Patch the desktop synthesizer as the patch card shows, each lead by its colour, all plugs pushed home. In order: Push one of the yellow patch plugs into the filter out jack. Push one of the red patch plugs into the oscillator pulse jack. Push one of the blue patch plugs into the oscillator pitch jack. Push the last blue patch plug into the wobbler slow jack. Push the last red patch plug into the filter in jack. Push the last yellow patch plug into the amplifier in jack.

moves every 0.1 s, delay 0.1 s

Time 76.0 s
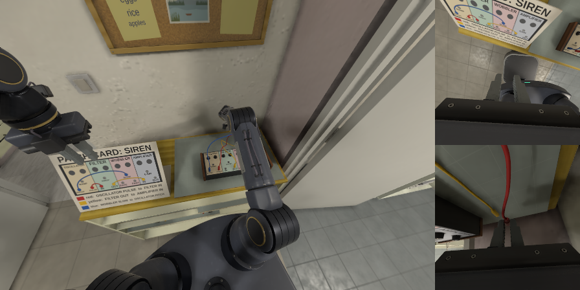C551 R553669412568573496511495599009e522587350 L414581305500600500592500538022e419533227

R502463474507507515500
R502466468507507516500
R501471465507506515500
R501475462507507515500
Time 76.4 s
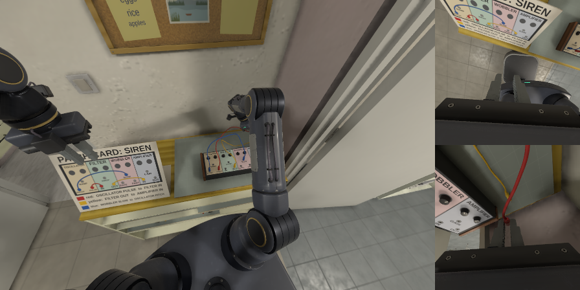C551 R554653400549587500523488597009e533561338 L414581305500600500592500538022e419533227

R501480459506507515500
R501483456507507515500
R499485456507507515500
R496487456506506515500
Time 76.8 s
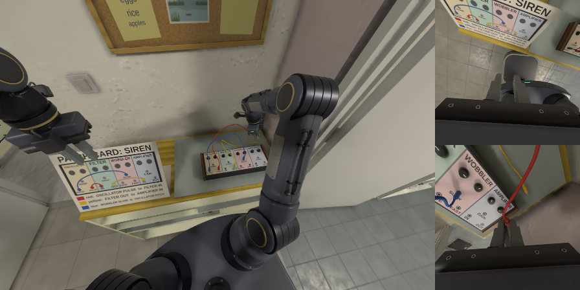C551 R554645382528596506536483592009e546544319 L414581305500600500592500538022e419533227

R492488456507506515500
R486490457507507515500
R480492461506507515500
R472494465507506515500
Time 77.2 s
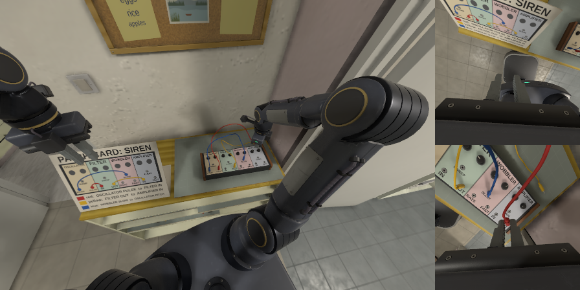C551 R550641366509599514547483587009e559536297 L414581305500600500592500538022e419533228

R466496469507506515500
R462499474507506515500
R460502478507506515500
R458506483507506515500
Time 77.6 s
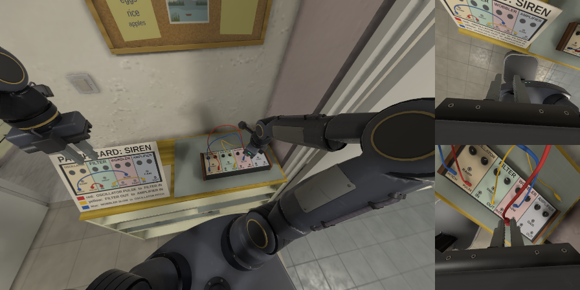C551 R536639352489596525559486580009e566534281 L414581305500600500592500538022e419533228

R459512490507506515500
R461519498507506515500
R464525503507506515500
R478526504506505512500
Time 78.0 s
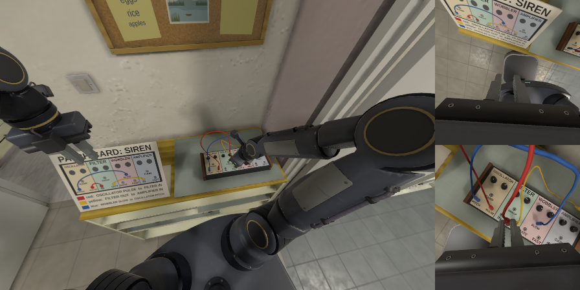C551 R516646348469587538570493571009e564534284 L414581305500600500592500538022e419533228

R491524503505504509500
R496522502504504508500e499513540
R498521502503503507500e500516539
R500520501503502505500e498516535
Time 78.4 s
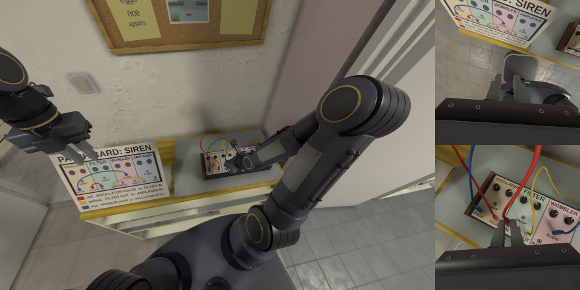C551 R512656350461580546574498567009e560538302 L414581305500600500592500538022e419533228

R500515499e497512525
R500507499e498506512
Re499501503
hold
